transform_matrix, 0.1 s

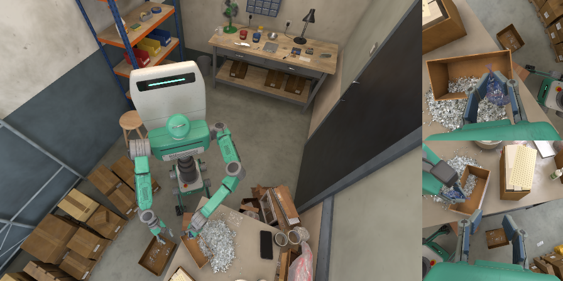R 604 -192 230, 54 29 -79, 47 -88 0, 42. L 613 -69 120, 19 -36 -91, -89 -46 0, 6. Base. Camera 796 12 1428, -53 15 -83, 26 96 0
right matrix: 0.695 0.468 0.545 0.604 0.369 -0.884 0.289 -0.192 0.617 0.000 -0.787 0.230; gripper: 0.042
left matrix: 0.422 -0.888 0.185 0.613 -0.811 -0.461 -0.360 -0.069 0.405 0.001 -0.914 0.120; gripper: 0.006
base: 0.000 0.000 0.000

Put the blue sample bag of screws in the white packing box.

right matrix: 0.696 0.469 0.544 0.604 0.369 -0.883 0.288 -0.192 0.616 0.000 -0.788 0.229
left matrix: 0.419 -0.889 0.186 0.618 -0.812 -0.458 -0.360 -0.078 0.406 0.000 -0.914 0.087; gripper: 0.005
